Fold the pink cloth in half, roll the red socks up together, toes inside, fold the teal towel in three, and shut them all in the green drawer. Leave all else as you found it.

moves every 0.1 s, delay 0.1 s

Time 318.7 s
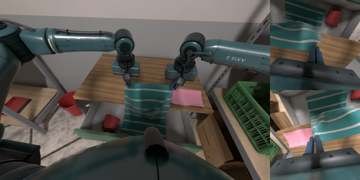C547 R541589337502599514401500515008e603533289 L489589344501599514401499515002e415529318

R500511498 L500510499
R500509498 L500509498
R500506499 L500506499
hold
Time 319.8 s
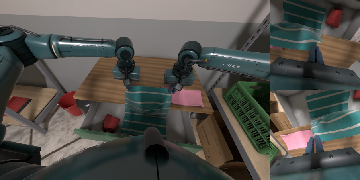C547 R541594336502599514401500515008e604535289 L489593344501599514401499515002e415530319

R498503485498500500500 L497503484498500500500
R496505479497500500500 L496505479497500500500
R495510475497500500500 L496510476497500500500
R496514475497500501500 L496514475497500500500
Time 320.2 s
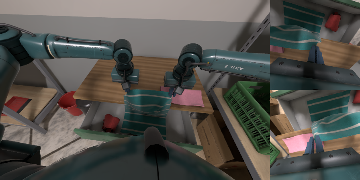C547 R540595329502599511401500515008e605535287 L487595337502599511401500515002e412530318

R496518476497500501500 L496518475497500500500
R496522476497500500500 L497522476497500500500
R497523475497500500500 L497523476497500501500
R497523475497500501500 L496523476497500501500
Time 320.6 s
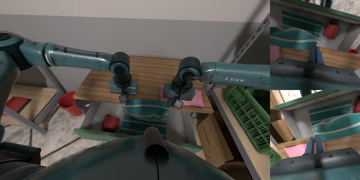C547 R538603318501600507401500515008e607539286 L486603326502600507401501515002e411535317

R497523477497499501500 L497522477497500500500
R497522478497499500500 L497521478497500500500e500508500
R497519480498500500500 L497519480497500500500
R497517481498500500500 L498517482
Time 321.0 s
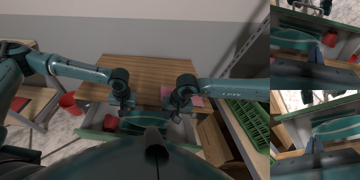C547 R537613309501600503401500514008e607545285 L484613316501600503401500514002e411539317

R498515484498500500500 L498515484498500500500
R498514486498500500500 L498514485
R499511489 L498510489499500501500
R499507493499500500500 L499506493499500501500
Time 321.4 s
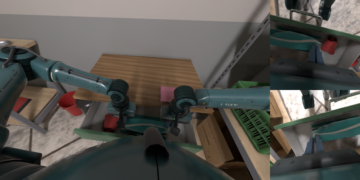C547 R536619302500600500401500515008e607548284 L483619310501600500401501514002e411543317

L500503496
hold
R500500500
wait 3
R500502498 L499502499
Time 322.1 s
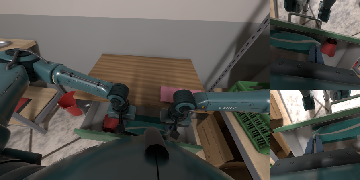C547 R536620301500600500401500515008e607549284 L483620308500600500401500514002e411544317

R499504497 L499504498
R499506495 L499506496
R499508495501500501500 L499508495
R500510497 L500510497
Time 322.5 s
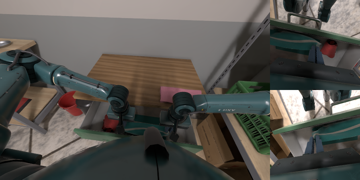C547 R535623299500600500401500515008e607550284 L483623307500600500401500514002e411545317

R501511502501500500500 L501511502501500499500
R502511509502500499500 L501511510503500499500
R503510516504500499500 L502510516504500499500
R503510520505500499500 L503510520505500499500
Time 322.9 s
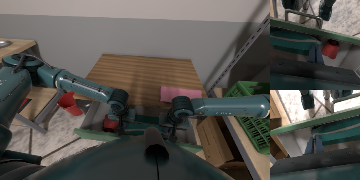C547 R536627302500600503401500515008e607552284 L483627310501600503401501515002e412548317

R503511522506499499500e497501503 L503511522506500499500
R503514521506499499500e496503503 L503514521506500499500
R504516520506500499500e496505502 L503516520506500499500
R504517519506500499500 L503517519505500500500
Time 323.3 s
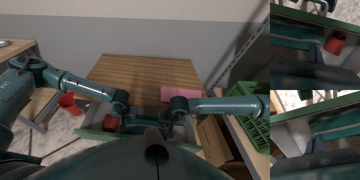C547 R537634311502599511401500514008e605554285 L485633319502599511401501515002e413551317

R503515517505500499500 L503515517505500500500
R502511512503500500500 L502511512504500499500
R501507508502500500500 L501507508
R501503504 L501504504501500500500
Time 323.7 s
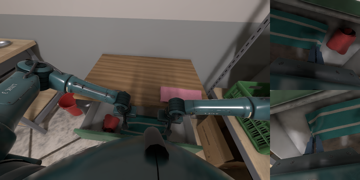C547 R538639317502599517401500515008e603557286 L486639325503599517401501515002e415553317

R500501501501500500500
L500500500
R500500500
hold
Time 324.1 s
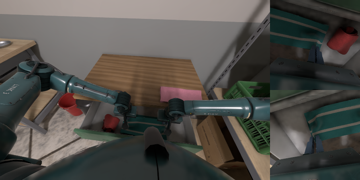C547 R538639317502598518401499515008e603557286 L486639325503598517401500515002e415554317

hold
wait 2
R501503502501500499500 L500503503502500500500e502499501
R501506505503500499500 L500506505504500499500e503500501
R502511509506500499500 L501510509506500499500e503505500
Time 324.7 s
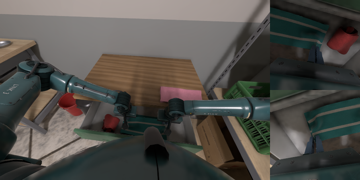C547 R538640318503598519401500515008e603557286 L486640326503598519401500515002e416553318

R502514513508500498500 L502513512508500499500
R502515513509499498500 L502515513509500499500
R502514512508499499500 L502515512508500499500
R502513510507500499500 L502512510507500499500
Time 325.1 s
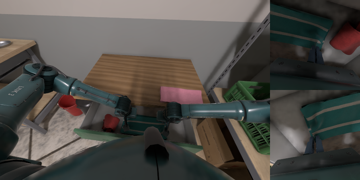C547 R539645323505595530401500514008e601561286 L486645331505595530401500515002e418558317

R502510509505500499500 L501510508505500499500
R501508506504500499500 L500508506503500499500
R501505504 L500505504502500500500
R500502502501500500500 L500502502502500500500
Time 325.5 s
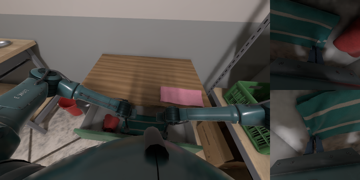C547 R540650327506593536401501515008e600564286 L487649335506593536401500515002e418561317

L500501500501500500500
hold
L500500500
R500500499500500500532 L500500500500500500538
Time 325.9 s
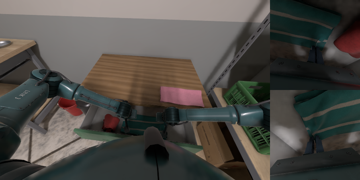C547 R540650327506593537401500515008e600564286 L487650335506593537401500515002e418561316

hold
hold
hold
hold
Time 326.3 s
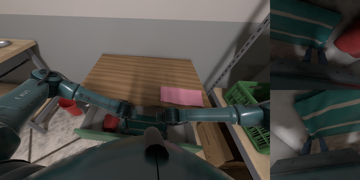C547 R540650327506593537401500515035e600564286 L487650335506593537401500515030e418561316

hold
hold
R501500500 L499500500
R502500500 L498500501
R504500500 L497500501
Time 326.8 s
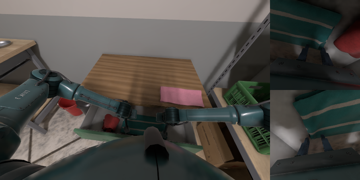C547 R540650327506593537401500515040e600564285 L487650335506593537401500515040e418561316

R506500499 L495500501
R507499498 L493499500
R507496498 L492496500499500500500
R507491496 L492490498e493491500
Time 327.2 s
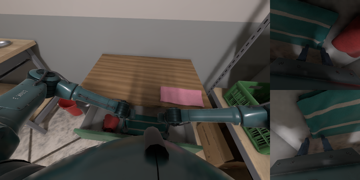C547 R542649326506593537401500515040e602563284 L484649335506593537401500515040e415560316

R507484493498500501500 L492484496498500501500e491485501
R506475489495500501500 L492476492495500501500e490481501
R503468487492500501500 L492468489492500501500
R502460486490500502500 L493459487490500501500
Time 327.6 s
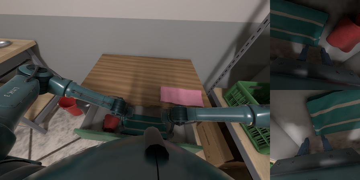C547 R545641323505594533401500515040e607556282 L481641332505595532401500515040e410552316

R502453487488501502500 L493453488489500502500
R501449488487501502500 L494449489487500502500e489467498
R501449489487500502500 L495450490487500502500e491468498
R501459492490500502500 L497460493490501502500
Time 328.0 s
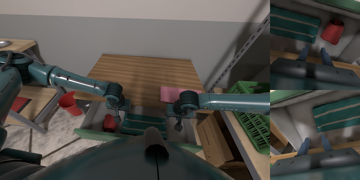C547 R546621317502599516401500515040e612544280 L478621327503599516401501514040e405539315

R500473495493500501500 L498474495493501502500
R500487498496500500500 L499487498496500501500
R500496500498500500500 L499496500
hold
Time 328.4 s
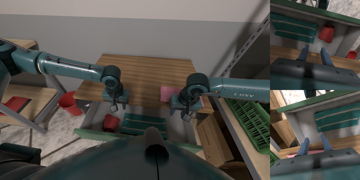C547 R547611315501600507401500514040e613540280 L477611325501600507401500515040e404535314

hold
R507499503 L509499503499500500500
R515497507499500501500 L520497507498500499500
R527494512498501503500 L535495511497500499500
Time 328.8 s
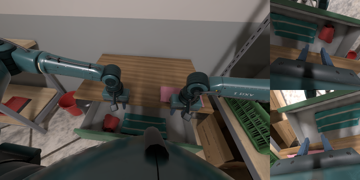C547 R549610316501600507401500514040e614540278 L480610326501600506401501515040e408535316

R537492515497501504500 L546493515497500498500
R542492517497500503500e514493480 L553492517497500498500e549499515
R543494518497500503500 L555494518497500498500
R541499518498500502500 L552499517498500498500
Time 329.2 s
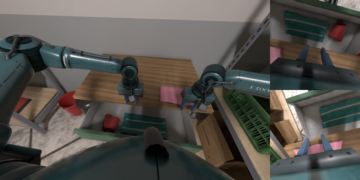C547 R564607323497600502401496515040e620538269 L500607333504600501401503515040e427536322

R538504516499500501500 L548505516498500499500
R535508515 L545508515
R534510514 L543510514
R532510513 L540511514
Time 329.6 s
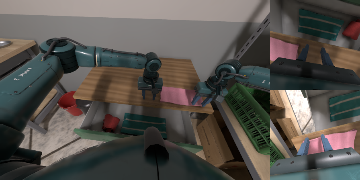C547 R580610329495600500401495515040e622540266 L520609339505600498401505514040e448541323

R529509512 L537511513e541508492
R523507509 L529508510
R515505506 L518506506
R507502503 L508503503
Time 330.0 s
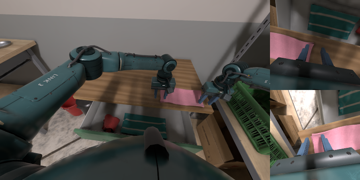C547 R592614334494600500401494515040e622541266 L535613344505600498401505515040e463545320

L502501502
hold
hold
hold
R499503504 L501504502
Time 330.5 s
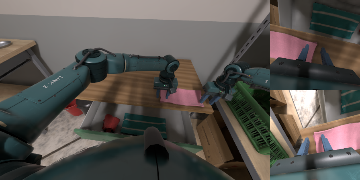C547 R593614335495600500401495515040e622541266 L536614344505600499401505515040e464545320

R499507507 L502508503
R498512509 L504513504
R499514509 L504515504
R500514506 L502515503
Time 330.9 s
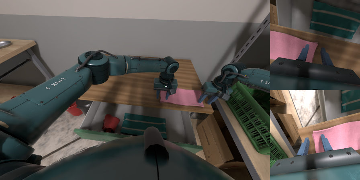C547 R592617338495600500401495515040e620543270 L537618346505600499401505515040e466548318

R500513503501500500500 L501513501
R500509501 L500509500
R500506500 L500506500
R500506500 L500507500
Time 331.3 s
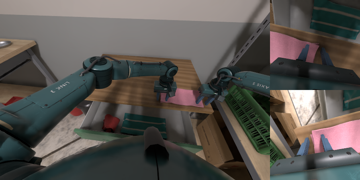C547 R592621339494600501401494515040e619545271 L538622347505600499401505515040e467550318

L500506500500500500500
hold
hold
hold
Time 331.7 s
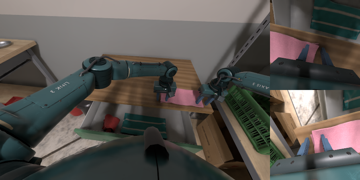C547 R592622339494600502401494515040e619545271 L538622347506600500401506515040e467550318

R500505500500500503500 L500506500499499497500
R500506500501500507500 L500505500498499493500
R500505500500500506500 L499504500499500495500
hold
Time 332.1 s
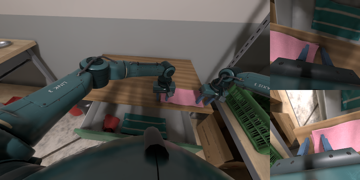C547 R592622339488599503402487515040e620546269 L538622347513599498402513514040e463551320

hold
R500504500500500500500 L500505501499500500500
R500504500500500502500 L500504501499500498500
R500504500500500503500 L499504501499500497500
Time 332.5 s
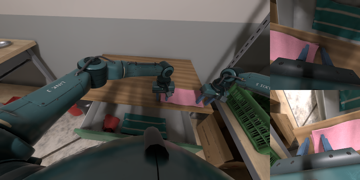C547 R592622339487599502402486515040e620546269 L538622347514599498402514514040e462551320

hold
R500504500500500501500
hold
hold
R498505500500500502460 L501505500500500499460
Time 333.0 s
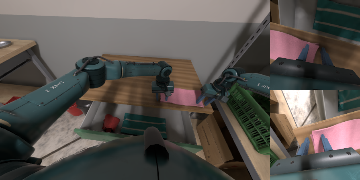C547 R592621339484599503402484515040e620546269 L538622347516599498402516514040e461552320

R495505501500500504500 L505505500499500496500
R492505501501500505500 L509504499499500494500
R491504501501500505500 L508504499499500495500
R491503501500500504500 L507503499
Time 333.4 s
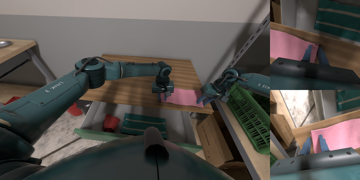C547 R591621339480598504403480515020e621547268 L540622346521598498403521514014e460553320

R494503501 L505503499
R497504500
hold
hold
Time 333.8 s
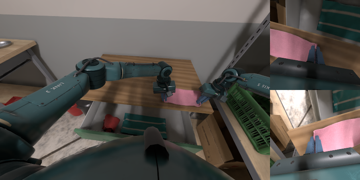C547 R588621340478597504404477515005e621547268 L541621346522597497404523514005e461553320

R500501500499499498500 L500500501500500503500
R500496500498499494500 L500495502500500506500
R500488501497499489500 L501487503501501511500
R500480502497500486500 L500479503502501514500
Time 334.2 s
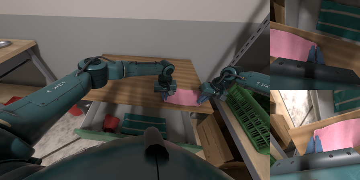C547 R588618340486599502402486514005e619545270 L541619346514599497402514514005e465550318

R501480502498500488500 L500479501502500512500
R501486501498500491500 L500486501501500509500
R501493501499500495500 L500493501
L500497500501500502500
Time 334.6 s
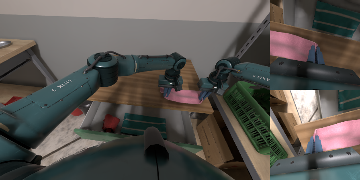C547 R588612340499600500401500515005e618541273 L541612347501600499401501515004e473546316

R500500500
hold
hold
R500504500 L499505500
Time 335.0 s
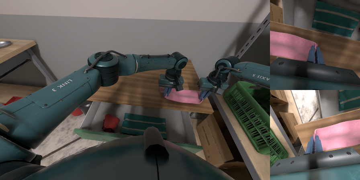C547 R588612340499600500401500515005e618541273 L541612347500600500401500515004e473545316

R500508499 L499509499
R499513499 L499514497
R499516499 L499517497
R500515499 L499516497
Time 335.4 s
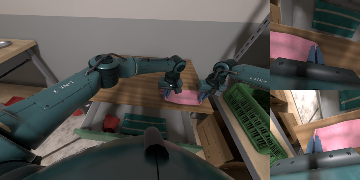C547 R588617340499600500401499515005e617543273 L541617346500600500401500515004e473548315

R501512499500500499500 L500512498
R500508499 L500509499
R500506499 L500506500
hold
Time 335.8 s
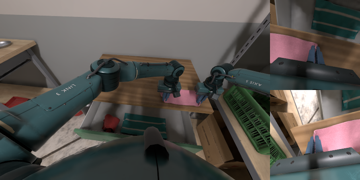C547 R588620340500600500401500515005e617544274 L541621346500600500401500515004e474551315

hold
L500503500
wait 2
R498503499 L498502500
R496502500 L495502501
R491502500 L491502501
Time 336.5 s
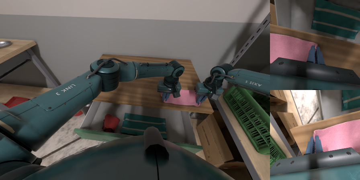C547 R587620340500600500401500515005e617544274 L541621345501600500401501515004e473550316

R487502501 L486501502
R482502501 L481501502
R478502502 L477502502
R476501502 L475501502
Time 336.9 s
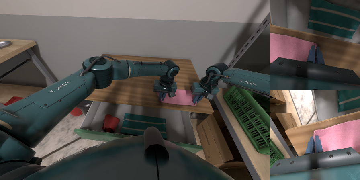C547 R580620341500600500401500515005e615545277 L533621346501600500401500515004e464550319

R476501502 L476501502
R481502501 L481502502
R487502500 L488502501
L493501501
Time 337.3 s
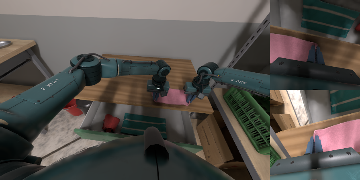C547 R573620341500600500401500515005e612545280 L526621347501600500401501515004e456550321

hold
hold
hold
R497501500 L497502500
R494501500 L494502501
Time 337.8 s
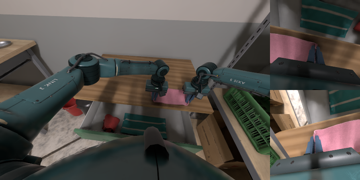C547 R572620341500600500401500515005e612545280 L525621347500600500401500515004e455550321

R487502501 L486501502
R478502503 L477501503
R469501504 L469502504
R462501504 L462501505
